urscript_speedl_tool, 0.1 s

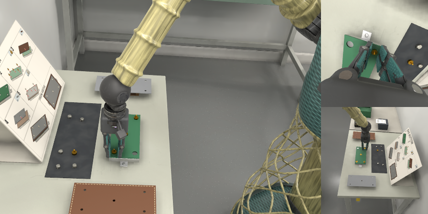R -71 878 855, 0 100 0, -100 0 -6, 23. Base. Camera 918, 5 63 77, 100 -9 0

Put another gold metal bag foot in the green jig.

speedl(in_tool([0.000, 0.000, -0.060, 0.00, 0.00, 0.00]), a=5)
rq_move(203)
set_base([0.000, 0.000, 0.00])
